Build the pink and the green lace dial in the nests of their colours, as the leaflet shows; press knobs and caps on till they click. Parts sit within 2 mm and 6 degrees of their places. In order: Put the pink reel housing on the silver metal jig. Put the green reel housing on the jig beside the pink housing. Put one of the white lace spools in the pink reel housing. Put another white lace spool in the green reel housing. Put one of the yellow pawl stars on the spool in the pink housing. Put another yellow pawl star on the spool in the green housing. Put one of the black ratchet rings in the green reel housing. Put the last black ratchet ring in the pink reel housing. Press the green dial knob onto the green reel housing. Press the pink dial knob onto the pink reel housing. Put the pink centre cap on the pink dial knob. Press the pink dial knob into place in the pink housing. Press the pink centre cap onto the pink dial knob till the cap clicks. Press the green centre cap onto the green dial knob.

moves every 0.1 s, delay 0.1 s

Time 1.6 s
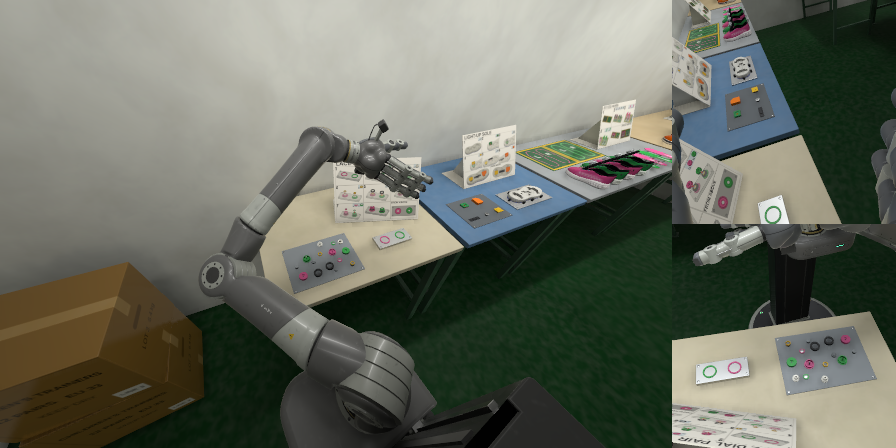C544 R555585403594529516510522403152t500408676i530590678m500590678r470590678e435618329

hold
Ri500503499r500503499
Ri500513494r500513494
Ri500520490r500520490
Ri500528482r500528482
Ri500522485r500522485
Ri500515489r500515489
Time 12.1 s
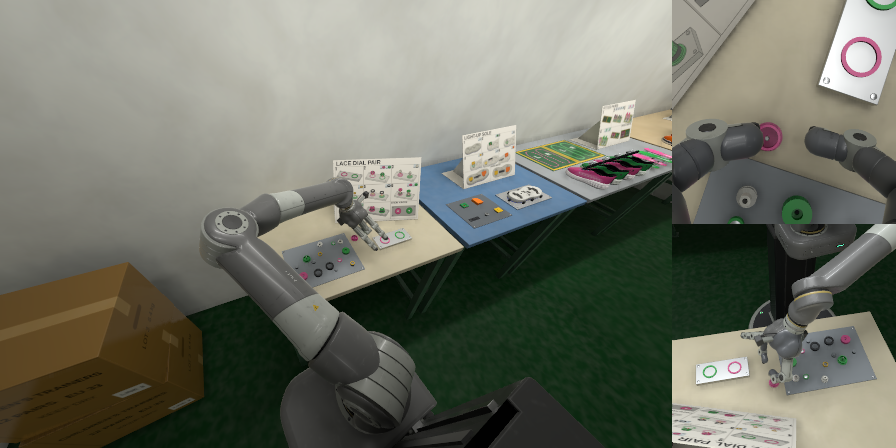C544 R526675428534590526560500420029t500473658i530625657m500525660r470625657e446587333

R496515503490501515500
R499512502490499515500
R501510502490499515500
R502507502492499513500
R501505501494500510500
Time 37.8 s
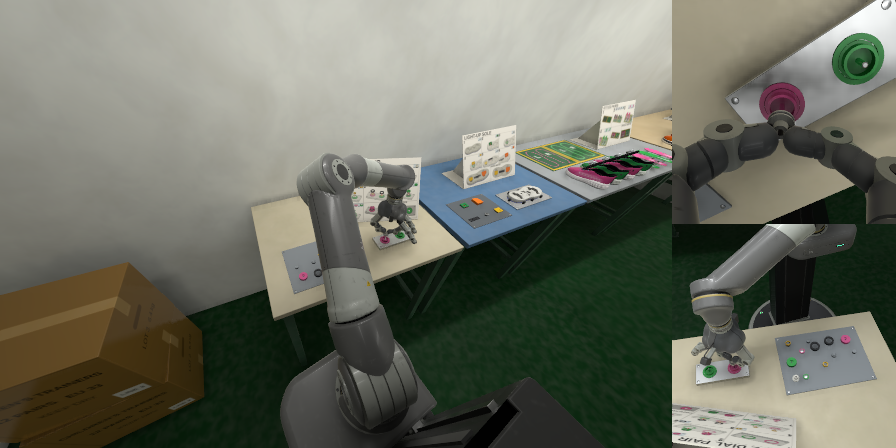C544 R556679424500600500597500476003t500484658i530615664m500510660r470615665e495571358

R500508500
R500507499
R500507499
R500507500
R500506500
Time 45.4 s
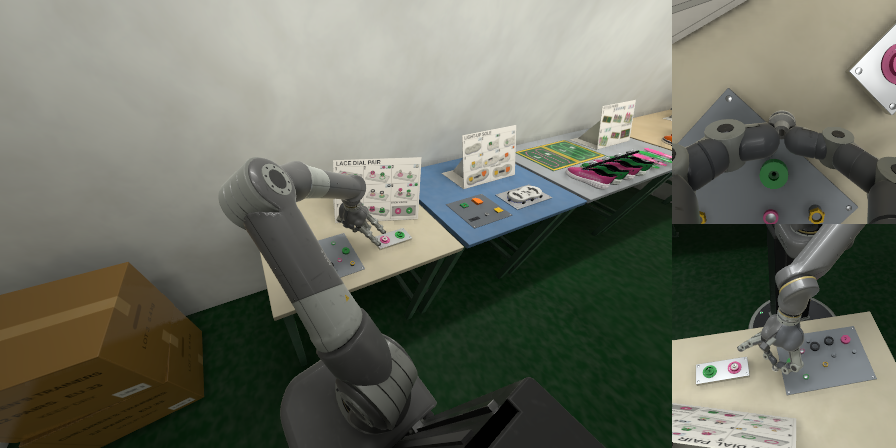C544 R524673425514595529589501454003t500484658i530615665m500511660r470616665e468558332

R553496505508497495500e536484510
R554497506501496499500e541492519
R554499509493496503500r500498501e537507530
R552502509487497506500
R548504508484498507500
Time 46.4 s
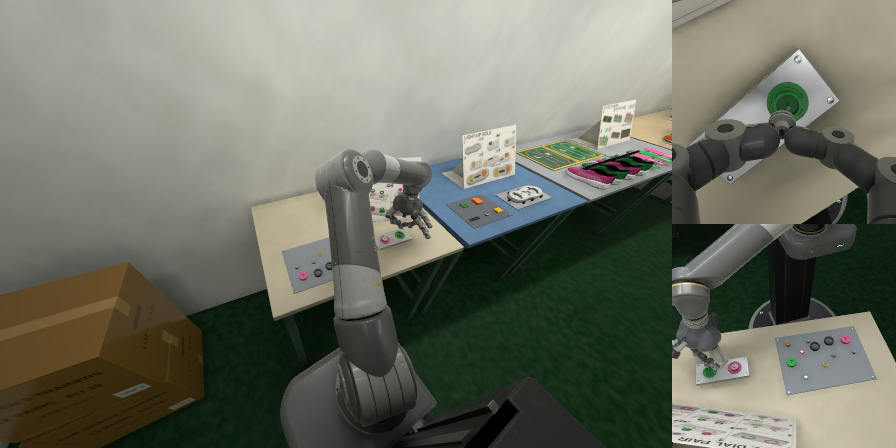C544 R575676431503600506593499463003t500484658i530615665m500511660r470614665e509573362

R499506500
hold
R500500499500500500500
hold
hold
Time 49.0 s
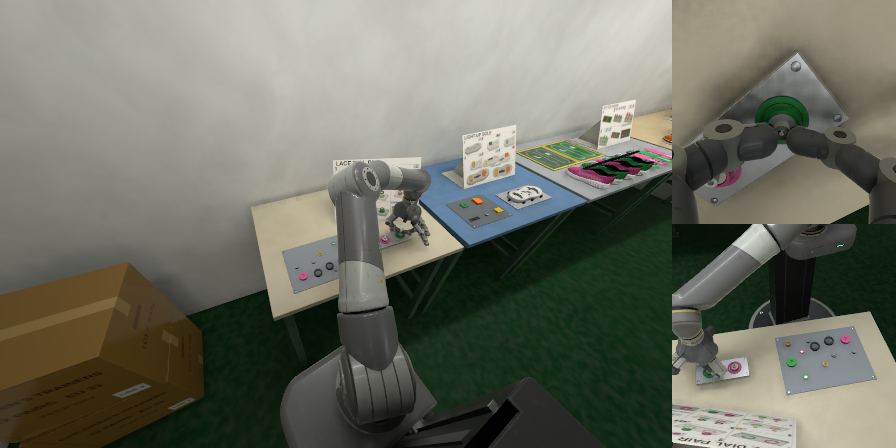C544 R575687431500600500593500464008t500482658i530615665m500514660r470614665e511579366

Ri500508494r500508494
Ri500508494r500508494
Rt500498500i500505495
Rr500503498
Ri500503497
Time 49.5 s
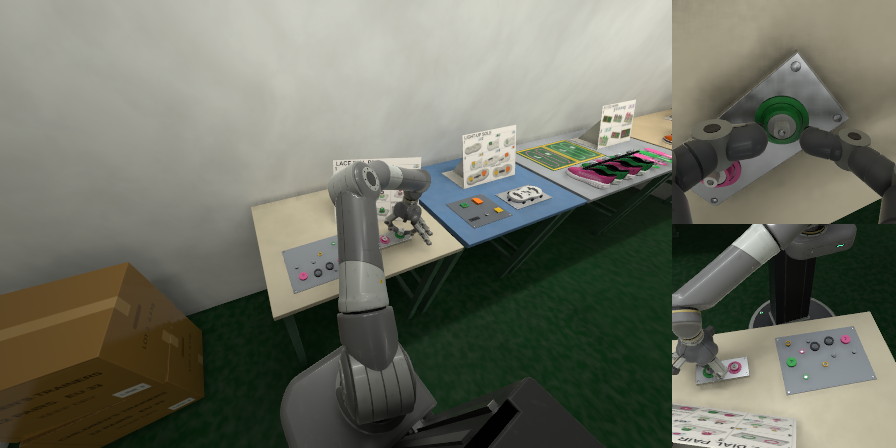C544 R575687431500600500593500464023t500476658i530620661m500522660r470624658e511579366

Rr500501499
Ri500505496
R500499500i500505496
R500496500i500503497r500503497
R500492500i500501499
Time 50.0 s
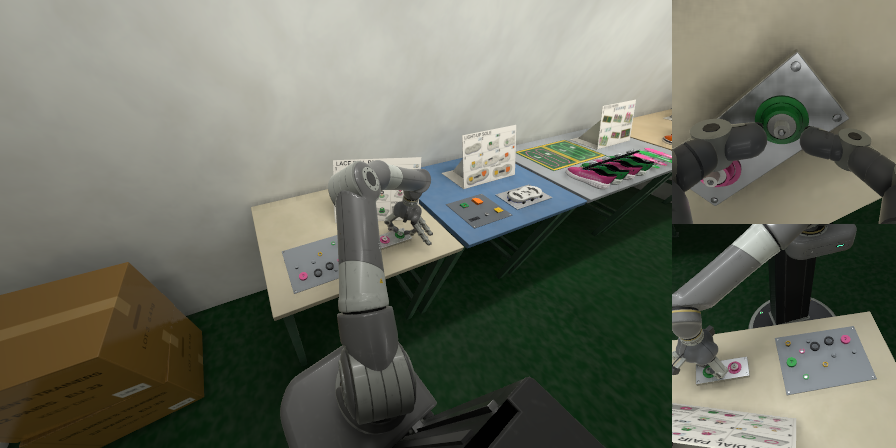C544 R575686431500600500593500464023t500475658i530624658m500522660r470622659e511579366

R498487499503497499500i500501499
R496482497507493498500i500503497
R490479492511491497500i500503497
R481479486514492496500
R473481480516494496500
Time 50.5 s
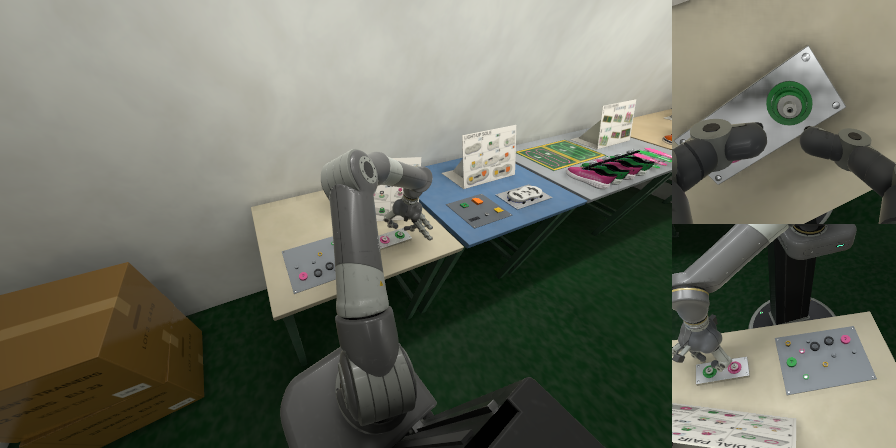C544 R572678429503599513597501474023t500475658i530623659m500522660r470622659e508568359

R467485475517495496500e482452451
R465490473516495496500
R468494475514496497500
R471497478512496498500
R469498476507492499500e521474463
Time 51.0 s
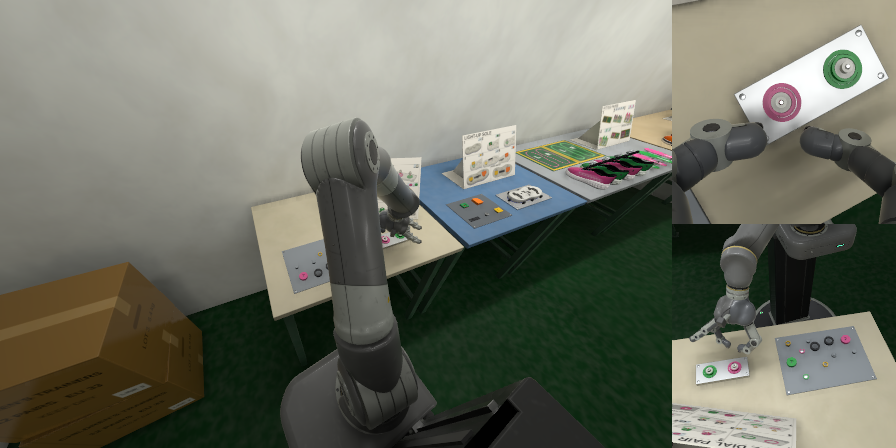C544 R554671417507590543599500484023t500475658i530622659m500522660r470622659e503543333

R464498473502488500500
R462501473499486500500
R462504474497486501500
R466506479494489501500
R471507482490493500500
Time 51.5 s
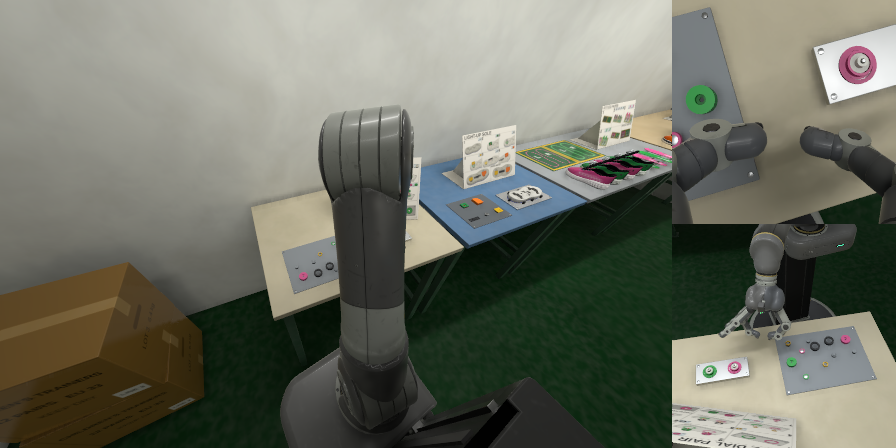C544 R532672401496590544600500509023t500475658i530622659m500522660r470622659e508533315

R474508484488494499500
R475511486486495499500
R477515486483495498500
R483518491482495496500
R490518496482495496500
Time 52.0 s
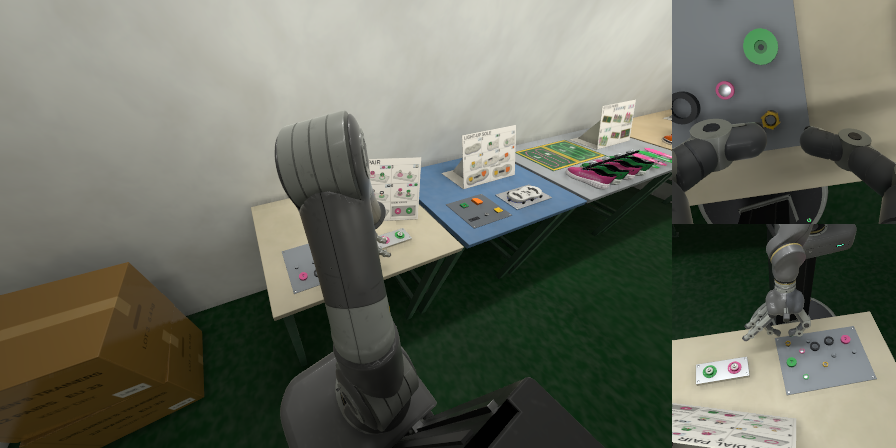C544 R519678393496598521598500519023t500475658i530622659m500522660r470622659e497536317

R496515499485497497500
R500511501489499498500
R500505500494500499500
R500501500
hold
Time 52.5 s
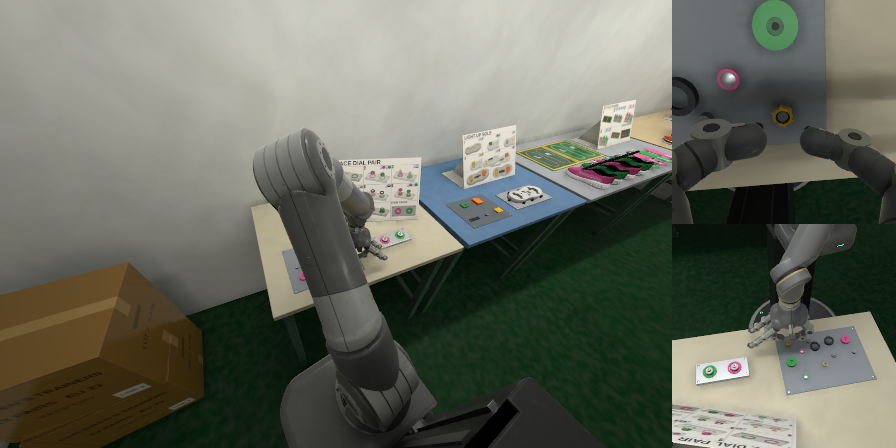C544 R518684392500600500598500522023t500475658i530622659m500522660r470622659e485546328

hold
R501506500
R501511499
R501513499
R500512500
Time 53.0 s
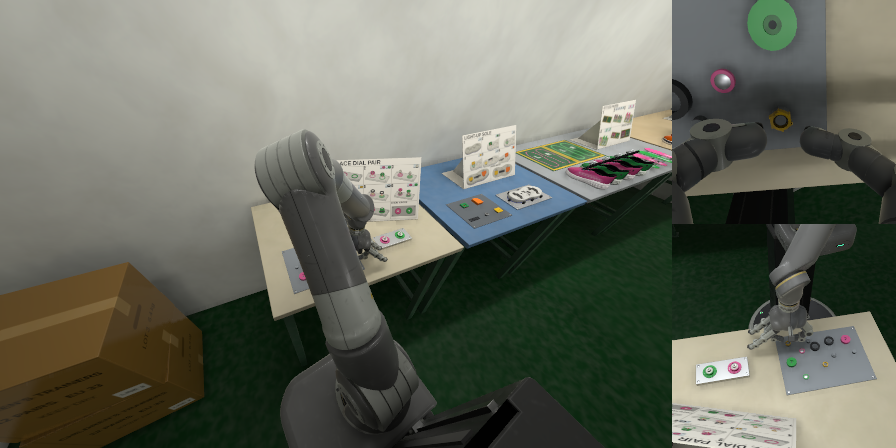C544 R518687392500600500598500522023t500475658i530622659m500522660r470622659e485547330

R500509500
R500505500
hold
hold
hold
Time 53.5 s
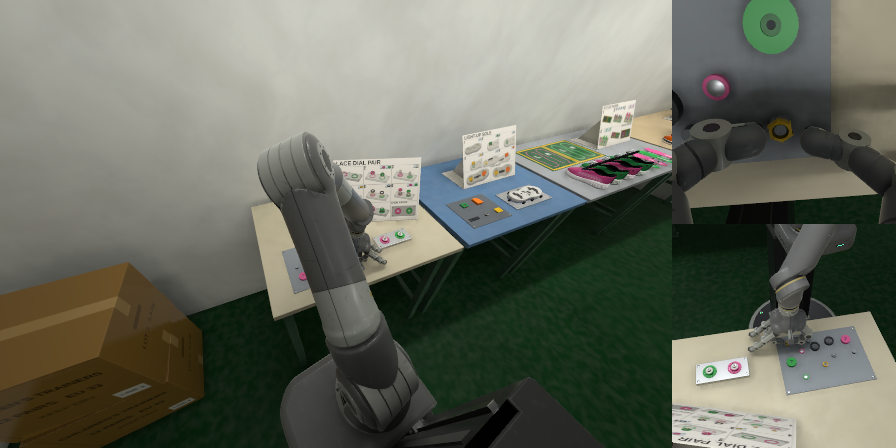C544 R518691392500600500598500522023t500475658i530622659m500522660r470622659e485549333

Rt500505500i500502498m500495500r500502498
hold
Rt500505500m500495500
Rt500504500m500495500
Rt500499500m500495500
Rm500495500
Rt500500498i500502498m500498498r500502498
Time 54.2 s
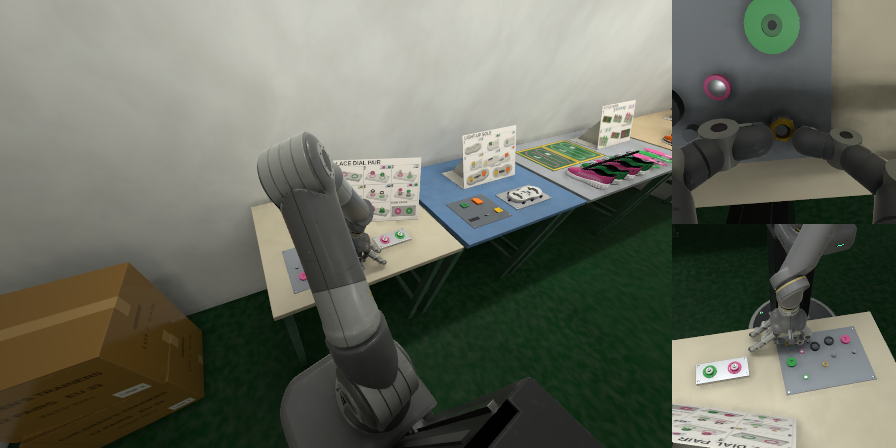C544 R518690392500600500598500522012t500480659i530621660m500515661r470621660e485549333

R500501500i500500499r500500499
R500498500t500504499i500499500m500498499r500499500
R500493500m500498499
R501486500502500501500i500502499r500502499
R503480501507502501500
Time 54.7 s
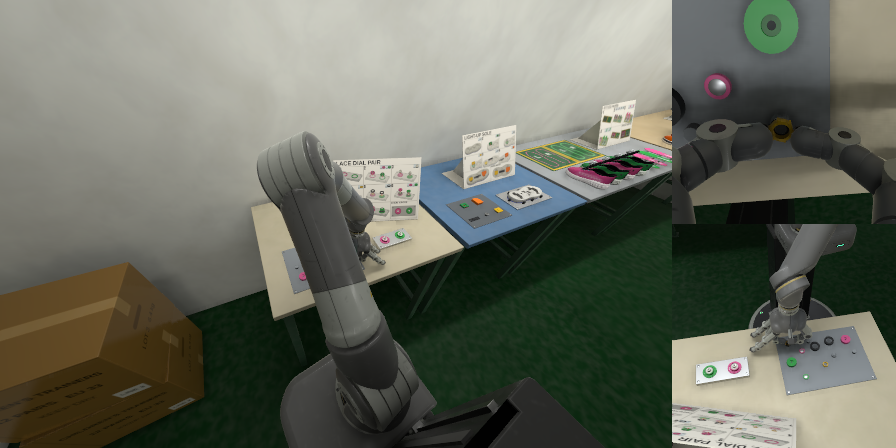C544 R518689392500600500598500522012t500480658i530616664m500515661r470616664e485548332

R508475505512503502500
R515472510515502503500
R523474516516501504500t500502499i500499501m500496498r500499501
R530479522517501504500
R535484527516502503500
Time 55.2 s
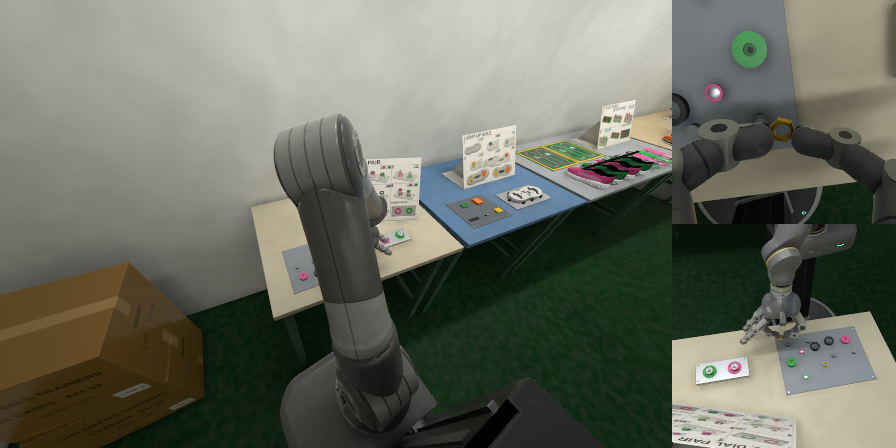C544 R526675398494596526598500519012t500480658i530619662m500515661r470619662e502536319

R536490527515502502500i500500499r500500499e525500506
R535495528510502501500e513507516
R533499528499502500500e497516530
R531502529490502499500e486526541
R528507527485501497500
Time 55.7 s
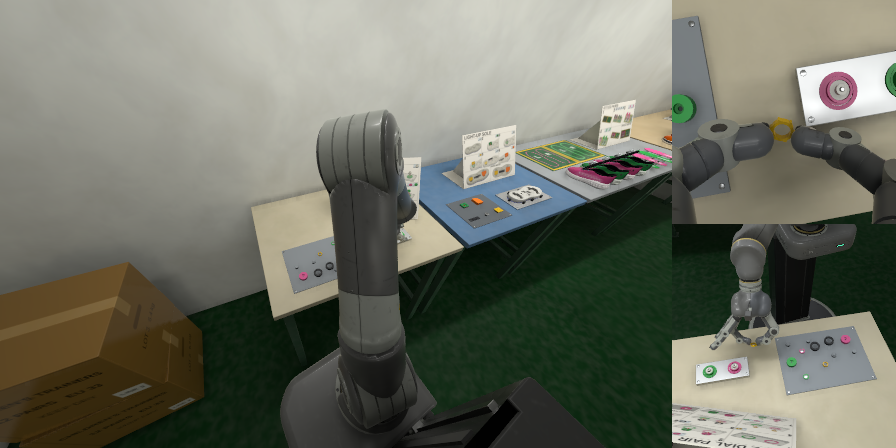C544 R545671414493592538599501515012t500480658i530614666m500515661r470614666e506542332

R526511524483501497500
R520515519483502497500
R512518513483502497500
R506515506486501498500
R502511502491500498500
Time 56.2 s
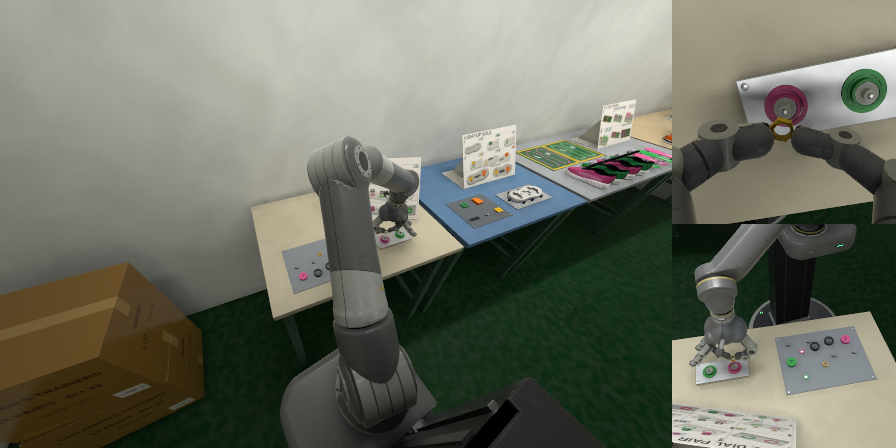C544 R556677423498600509599501513012t500480658i530613666m500515661r470613666e502559351

R500506500495500499500
hold
hold
hold
R499504500
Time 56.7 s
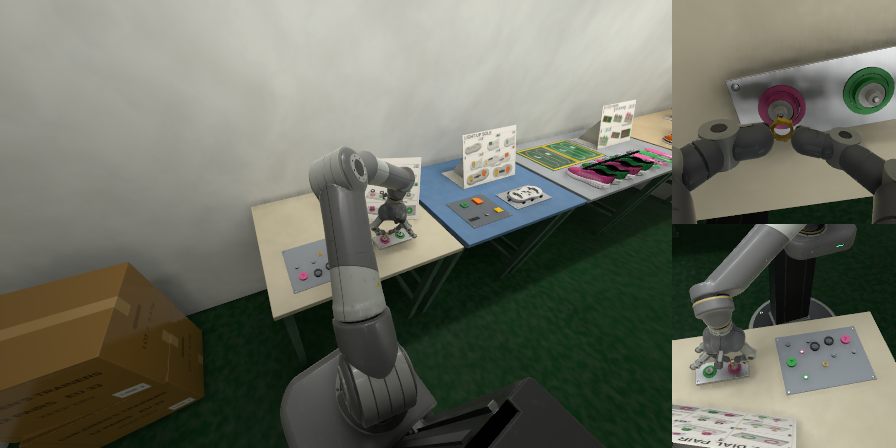C544 R557680424500600500599500512012t500480658i530613666m500515661r470613666e502565356

R498508500500499500500
R499509500
R500508500
R500508500
R500508500
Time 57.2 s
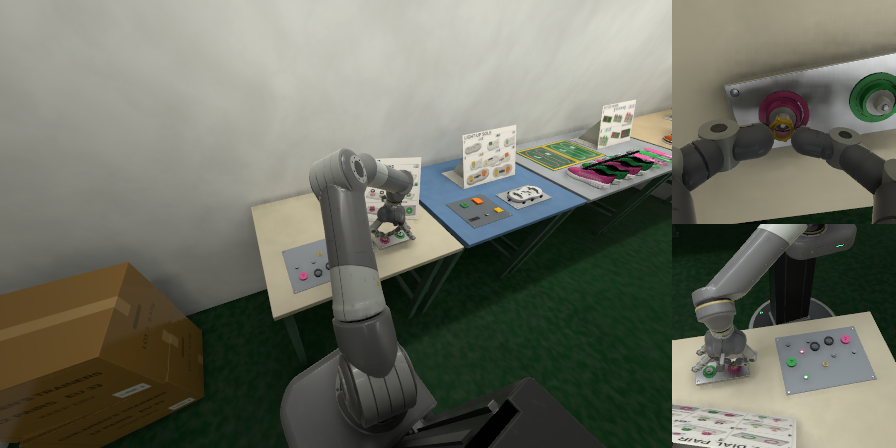C544 R556685424500600500599500513012t500480658i530613666m500515661r470613666e502567357

R500507500
R500505500
hold
hold
hold
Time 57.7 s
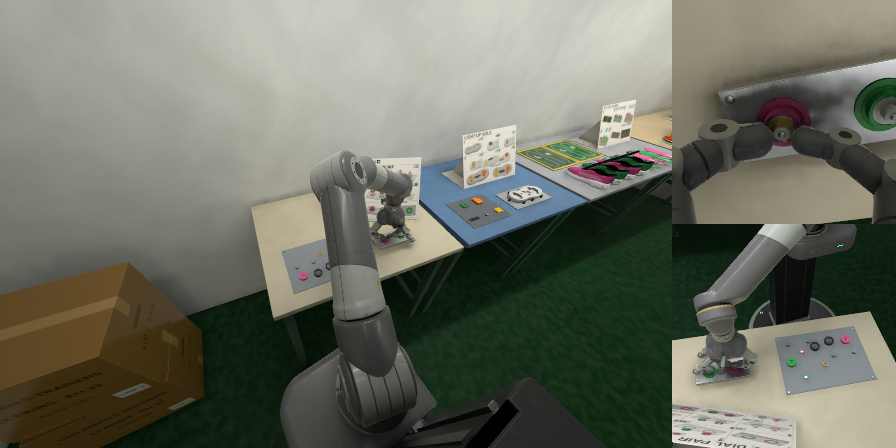C544 R556687424500600500599500513012t500480658i530613666m500515661r470613666e502568358

Rt500501500i500503498m500498499r500503498
Rt500500499i500501500m500499500r500501500
Rt500498500m500502500
Rt500497500m500503500
Rt500495500i500499501m500506500r500499501
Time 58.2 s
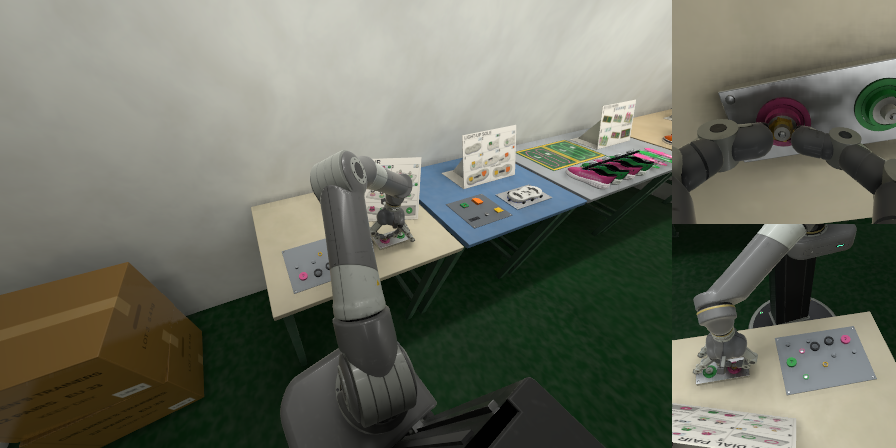C544 R556687424500600500599500513014t500479658i530614666m500517661r470613666e502568358

Ri500506496m500506500r500506496
Rt500498500i500508494r500508494
Ri500507494r500507494
Ri500505495r500505495
Ri500505496r500505496
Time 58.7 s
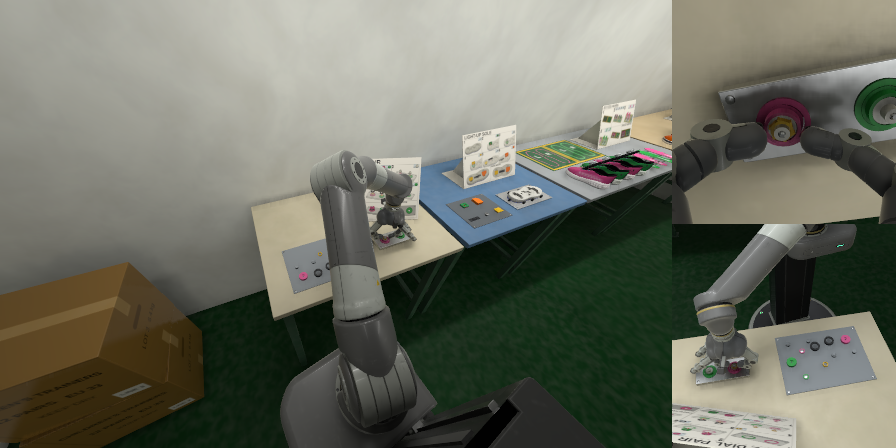C544 R556687424500600500599500513023t500476658i530621660m500522661r470621661e502568358

hold
R500499500
R500496500
R500492500
R498486499503502500500
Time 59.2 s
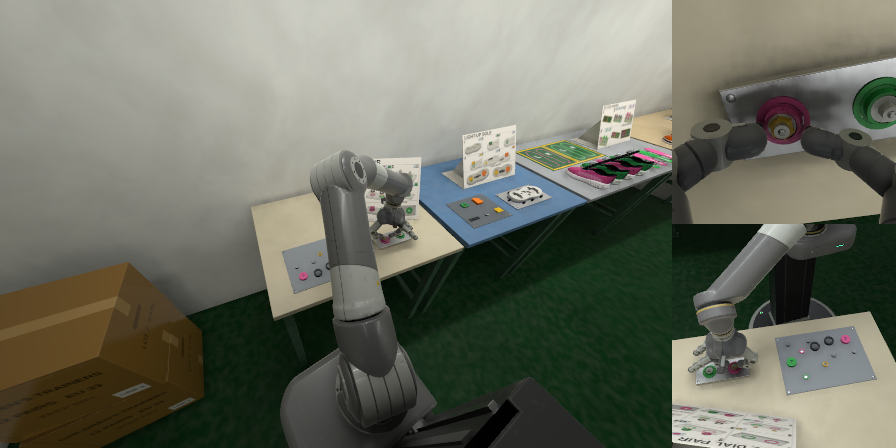C544 R556685424500600500599500513023t500476658i530625657m500522661r470624657e502567357

R495481497507507500500
R487477495512509501500
R476478492516507501500
R466481488517505500500
R458485486517505500500
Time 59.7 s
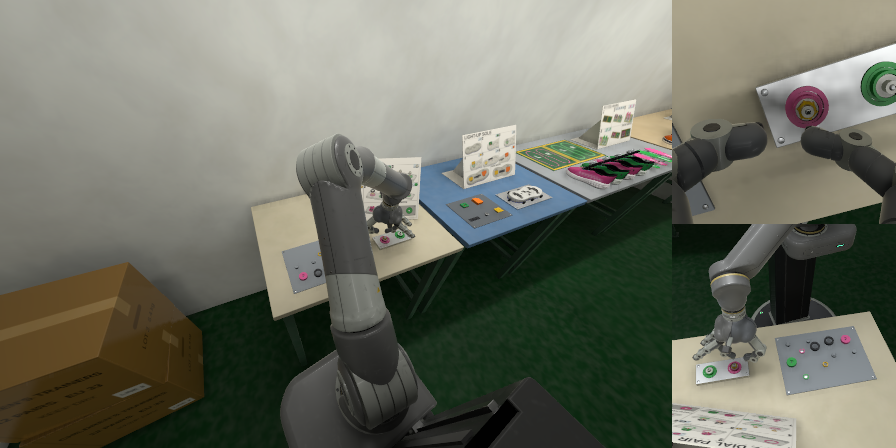C544 R548675422500598521600500502023t500476658i530625657m500522661r470624657e498555346

R455490486516505500500
R457494487515504500500
R460496488513505499500
R465498489507507499500
R467500491502508500500e481497483
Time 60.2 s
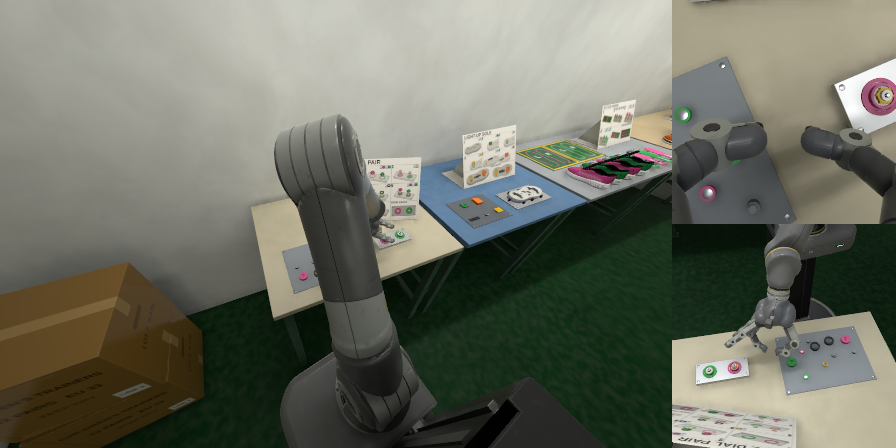C544 R525671415504588547600500491023t500476658i530624657m500522661r470624657e495538322

R467500493500508500500e473502486
R467501492499509500500e464507486
R465502491499509500500e459511485
R463504491497509501500e457515485
R459507491491508503500e456521490
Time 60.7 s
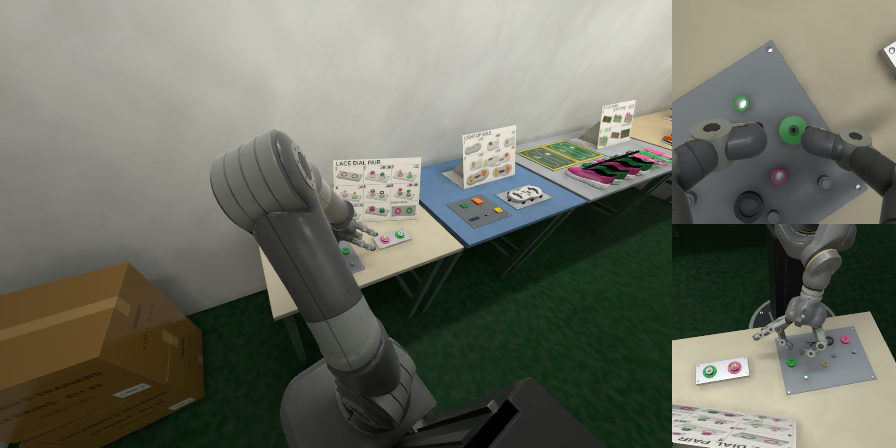C544 R504671409512589544596501473023t500476658i530624657m500522661r470624657e475542311

R457510491485506504500e460525499
R461513492483505505500
R470516494483505506500
R480518497482504507500
R489518499483504507500
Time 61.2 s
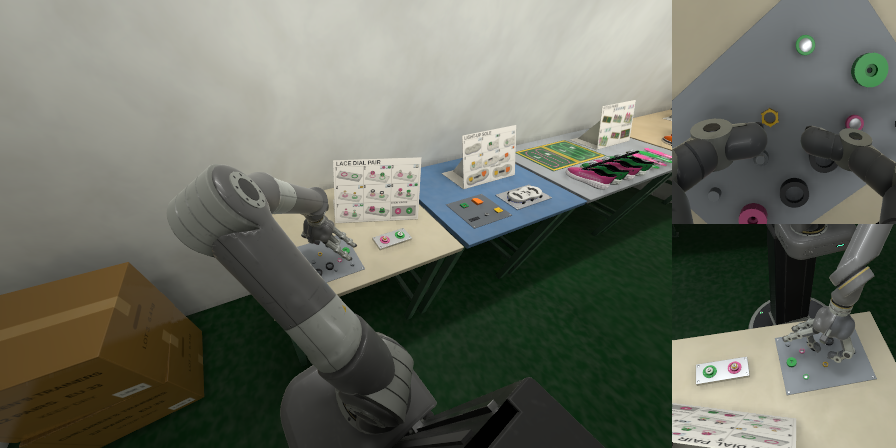C544 R485679405506599514593499463023t500476658i530624657m500522661r470624657e461554317

R496515501487502506500
R500509501492500505500
R501504500496500503500
hold
hold
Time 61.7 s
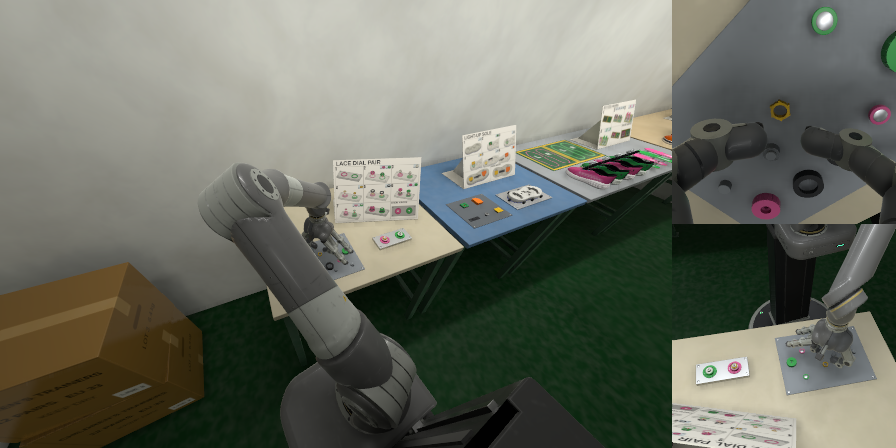C544 R484684404500600500592500461023t500476658i530624657m500522661r470624657e462558326

R500507501
R500514501
R499517501
R500516500
R500512500
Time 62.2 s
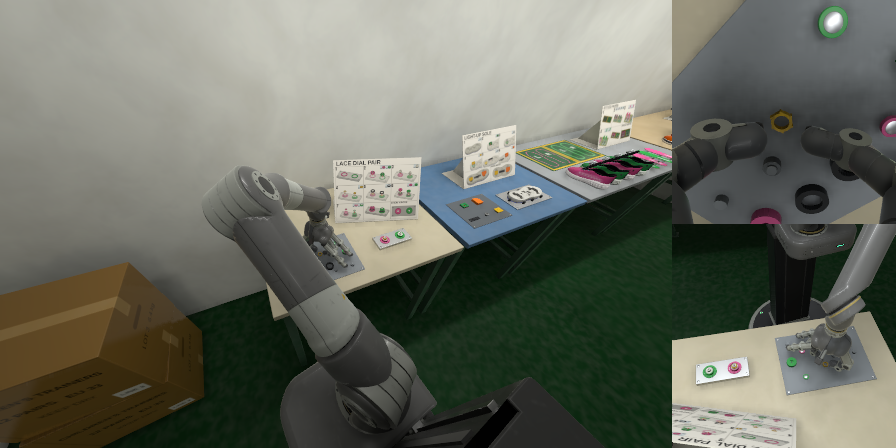C544 R484691405500600500592500461023t500476658i530624657m500522661r470624657e461562329

R500507500
R500503500
hold
hold
Rt500504500m500495500
Rt500505500m500494500
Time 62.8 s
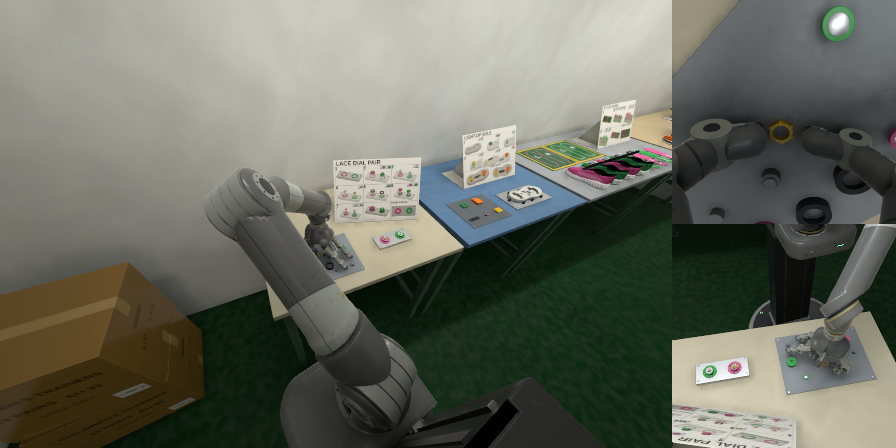C544 R484693405500600500592500461022t500476658i530624657m500522661r470624657e461563330

hold
Rt500504500m500494500
Rt500503500m500494500
Rt500500499m500498499
Ri500498502m500497498r500498502
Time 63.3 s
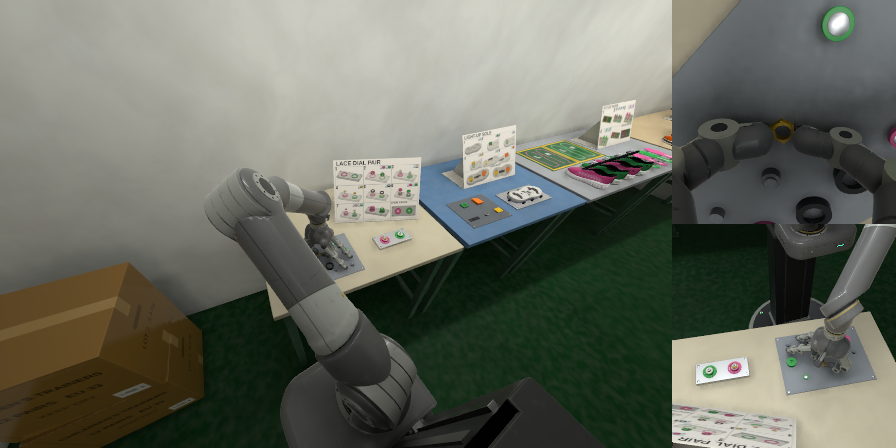C544 R484692405500600500592500461012t500480659i530624657m500516662r470624657e461563330

Ri500496503r500496503
R500499500i500496504m500498498r500496504
R500494500i500496503
R501488500i500495504r500495504
R502481500504496498500i500496503r500497503
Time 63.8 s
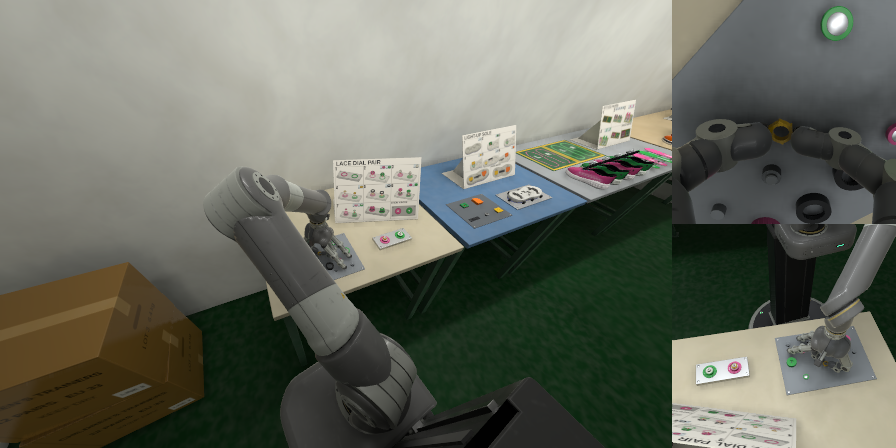C544 R484691405500600500592500461013t500479658i530620661m500515660r470621661e461562329

R506475501509493496500i500496503
R517473503513494495500r500498501
R531474507515495495500r500499500
R541478510516496495500
R546483512517496495500t500502499m500498500r500499501
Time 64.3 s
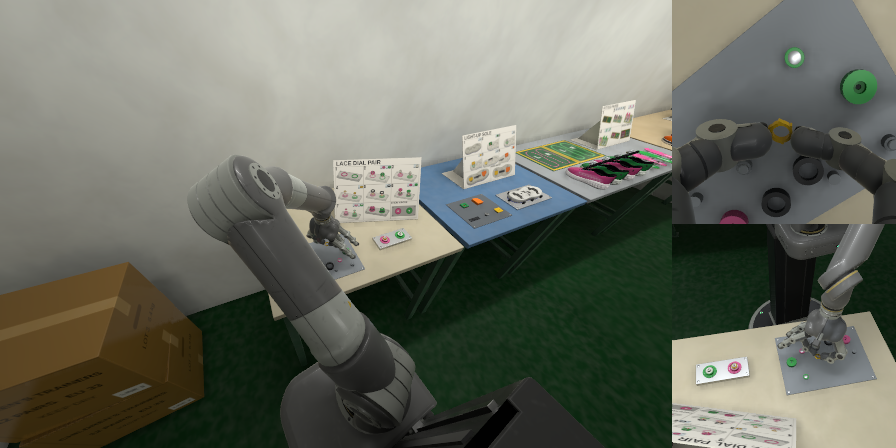C544 R497676408507597525596500471013t500479658i530615665m500515660r470616664e468549317

R546488512516496495500
R546492512515497496500e541480503
R545494511511495497500e543484508
R544495511505493498500e539490512
R544495512502492499500e533496516
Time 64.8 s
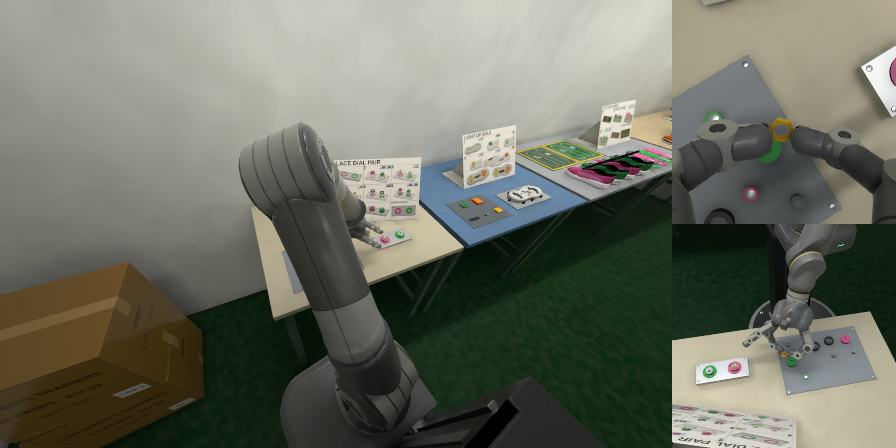C544 R519672415510588546598500480012t500480658i530615665m500515661r470615665e485540318

R544497513501491500500e524502519
R547498513501490500500e521507522
R550499515499490500500
R551501516496490501500
R550503517491492501500
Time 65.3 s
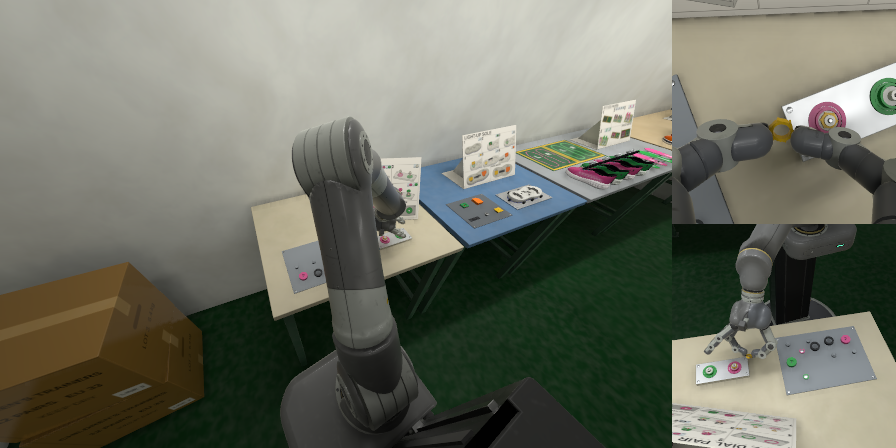C544 R545670422501588547600500498012t500480658i530615665m500515661r470615665e500542330

R549504516486495500500
R546507515484497499500
R542509514483497498500
R532513511483496498500
R522515508483496498500
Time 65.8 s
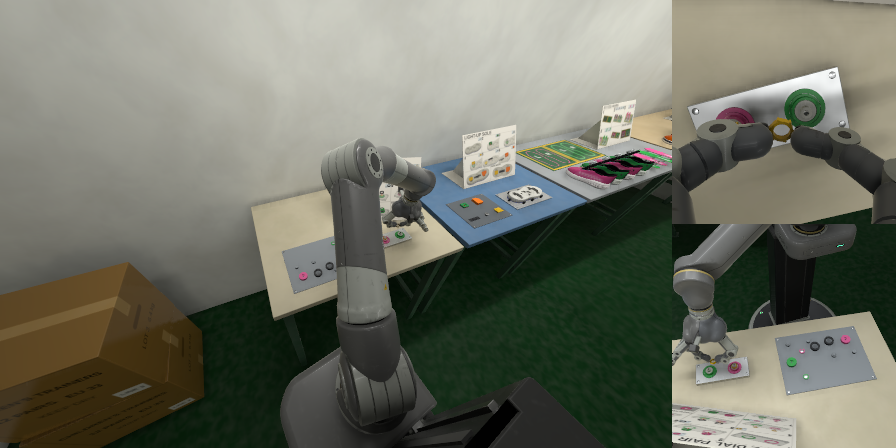C544 R572675430498599516600500509012t500480658i530615665m500515661r470615665e510564356

R511514505486497498500
R503512502490498499500
R500506500495499499500
R500502500
hold
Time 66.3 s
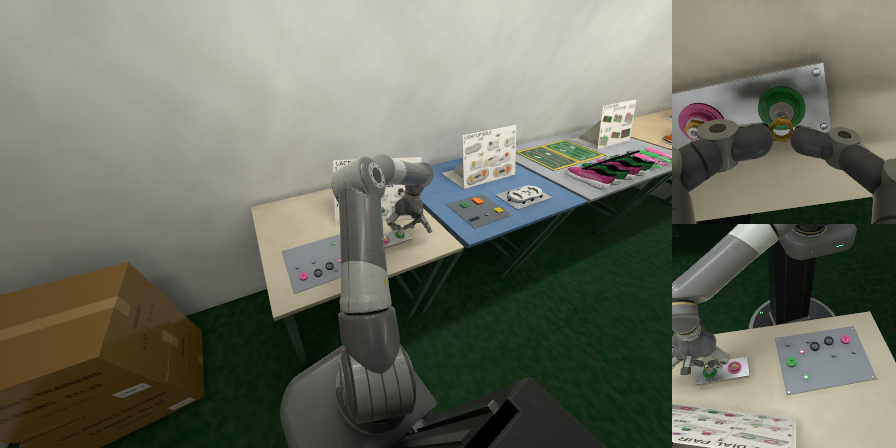C544 R575680431500600500599500512012t500480658i530615665m500515661r470615665e513575363

hold
R500504500500499500500
R500508499500498500500
R500510499
R500509499
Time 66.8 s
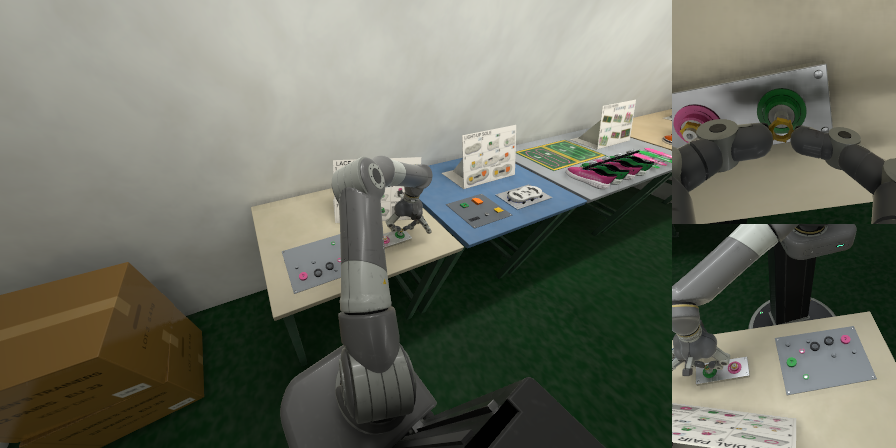C544 R575683431500600500599500514012t500480658i530615665m500515661r470615665e514575364

R500508500
R499507500
R500506500
R500505500
hold
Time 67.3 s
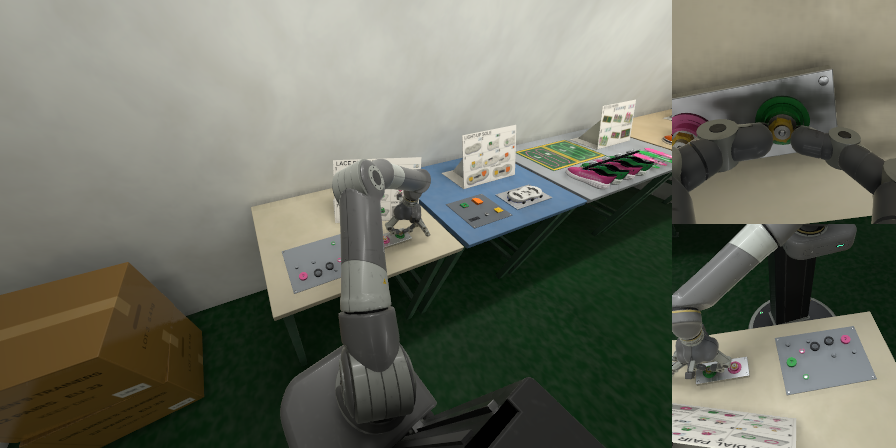C544 R575687431500600500599500514012t500480658i530615665m500515661r470615665e514577365

hold
hold
Rt500501500
Rt500499500m500499500
Rt500498500m500502500
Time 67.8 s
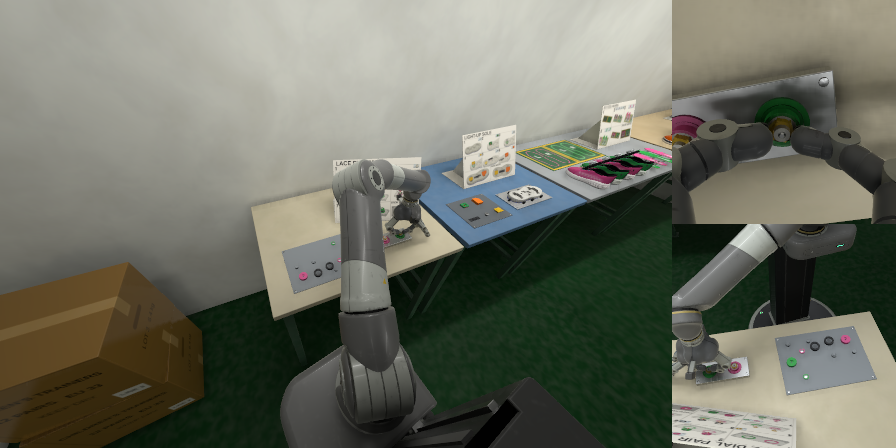C544 R575688431500600500599500514012t500480658i530615665m500515661r470615665e514578365

Rt500497500m500503500
Rt500494500i500502498m500509500r500502498
Rt500490501i500506496m500513500r500506495
Rt500492500i500507494r500508494
Ri500507495r500507494
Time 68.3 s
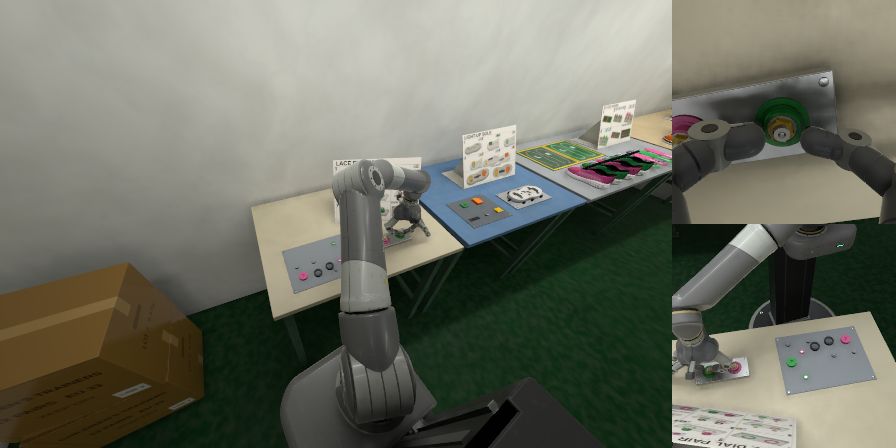C544 R575687431500600500599500514032t500471658i530620661m500526661r470620661e514578365

Ri500504496
Rt500499500r500502498
Ri500502499m500500499r500502498
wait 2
R500499500
R500496500
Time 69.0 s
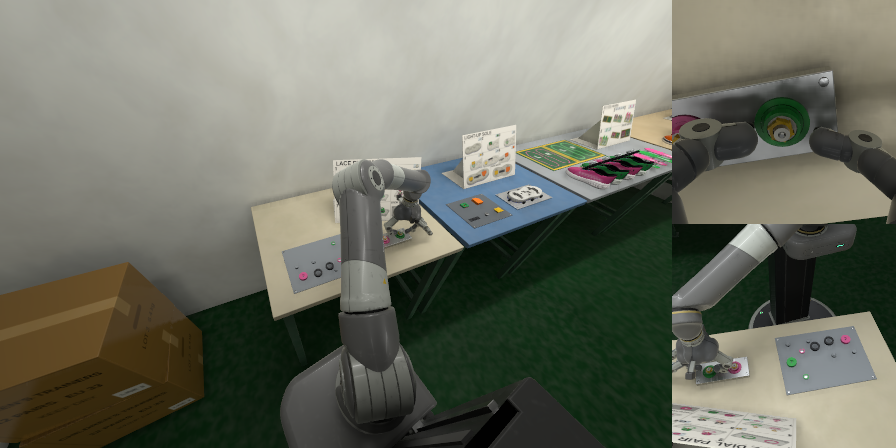C544 R575687431500600500599500514036t500469658i530625657m500529660r470624657e514578365

R500491500
R498485498503501500500
R494480496507503501500e491478487
R486478491512503502500e486467478
R475480485515502502500
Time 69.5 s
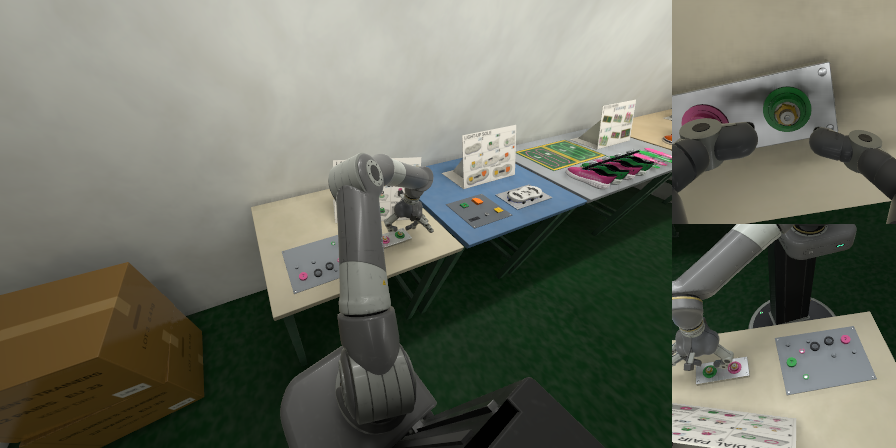C544 R572679429499599511599500511036t500469658i530625657m500529660r470624657e510567358

R465483479517502502500
R458486476517502502500
R458490475516502501500
R460494477515502501500
R461496477513502501500
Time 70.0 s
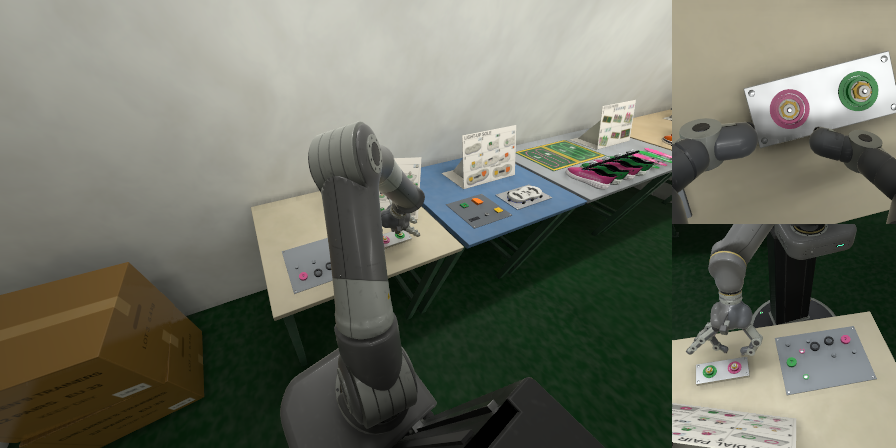C544 R550672418497591542600500507036t500469658i530625657m500529660r470624657e505543333

R459497476506503501500
R455497476500504501500
R453498477499505500500
R455500477498505500500
R459501479498504501500
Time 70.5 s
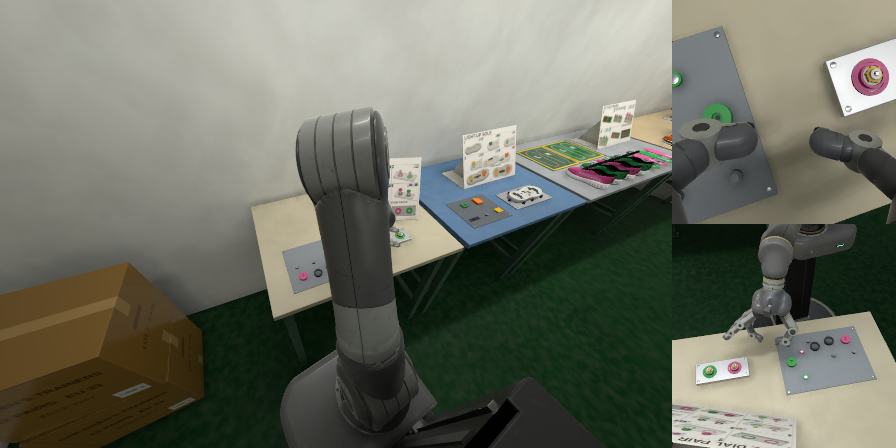C544 R525670404501589546600500499036t500469658i530625657m500529660r470624657e501533314

R462502481498504500500
R464503482499504500500e486497482
R466503483499503500500e488498485
R469503484498503500500e482501486
R469504486496503501500
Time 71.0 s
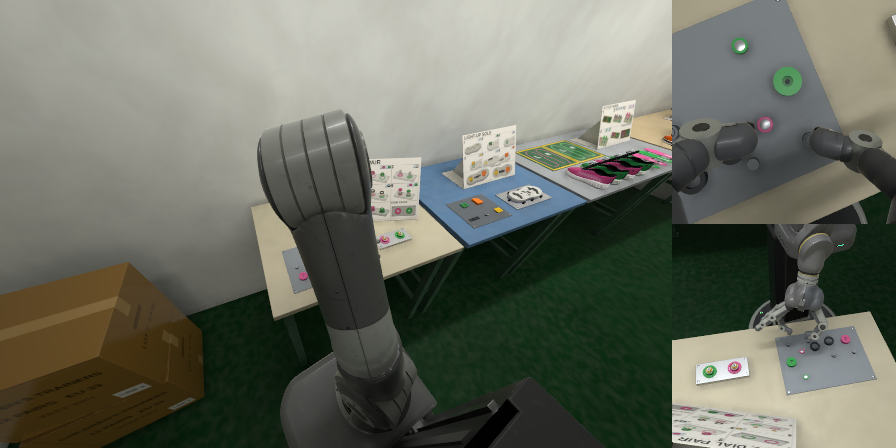C544 R506672394504590544600500492036t500469658i530625657m500529660r470624657e493532303

R471506486493502501500
R473506487492502501500e471509493
R472507487490502501500e476509497
R470510486485502502500
R471514487483501502500
